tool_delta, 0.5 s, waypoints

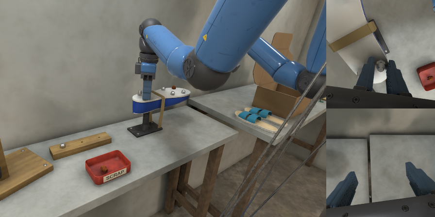R 287 238 966, -20 88 44, 68 -20 71, 94. L -34 266 723, 0 100 0, 4 0 -100, 26. Camera 431, 4 40 92, 99 -10 0

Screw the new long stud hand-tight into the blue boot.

R500500500 L499500501500500381500
